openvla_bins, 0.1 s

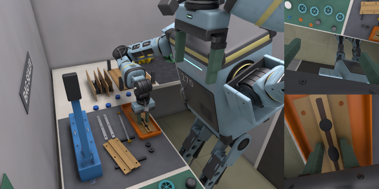R 6 140 1086, 1 85 53, -92 22 -33, 31. L 113 -62 450, 1 85 52, -37 -48 79, 110. Base. Camera 1529, -1 -85 -53

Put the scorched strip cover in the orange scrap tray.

128 124 124 128 128 128 87 128 128 128 128 128 128 255 128 128 128
